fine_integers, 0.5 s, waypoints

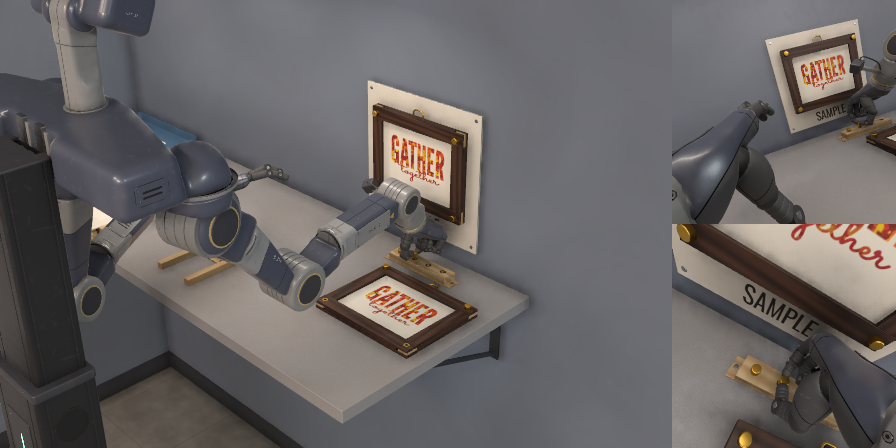R 700 -81 945, 0 21 -98, 100 1 0, 2, tips 18 34 106, 18 58 108, 7 44 65, -9 41 58, -21 41 53. L 509 181 1033, 52 -48 -70, -81 0 -59, 96, tips 15 36 106, 21 -129 107, 4 -130 108, -12 -131 104, -31 -125 83. Base. Camera -626 -1316 1964, 59 66 -46, 74 -68 -3
70042,-8116,94468,-21010,-21203,-2211,249,1792,3355,10616,1825,5819,10821,661,4389,6520,-942,4064,5808,-2131,4058,5276,50856,18082,103307,-18182,21538,-11641,9600,1494,3649,10621,2133,-12949,10715,397,-13033,10845,-1247,-13108,10431,-3064,-12469,8332,0,0,0

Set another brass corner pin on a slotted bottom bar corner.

66234,-11555,98624,-21010,-21235,-2324,0,1799,3761,10383,1935,5227,10537,661,4488,6263,-1025,4233,5596,-2128,4144,5108,50818,18092,103327,-18179,21536,-11644,9600,1480,3707,10547,2137,-12962,10707,401,-13047,10839,-1243,-13109,10427,-3030,-12405,8392,3,5,5
